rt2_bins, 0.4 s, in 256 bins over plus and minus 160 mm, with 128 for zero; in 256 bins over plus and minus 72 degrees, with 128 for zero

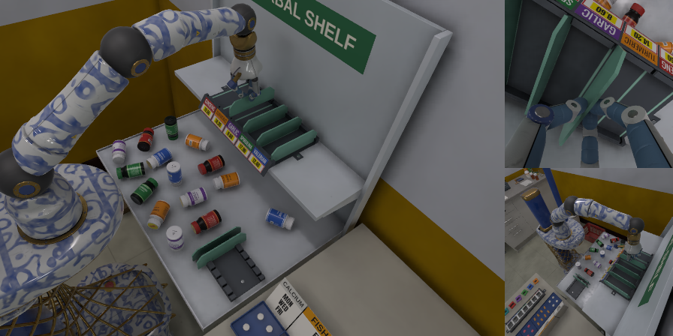R 680 38 1049, 14 -1 -99, 1 100 -1, 0, tips 0 -10 146, 6 5 145, -5 5 146. Base. Camera 142 -658 1728, 42 50 -76, 81 -59 5

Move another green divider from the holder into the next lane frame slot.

0 131 128 121 126 125 128 243 128 128 128 128 128 128 128 128 128 128 128 128
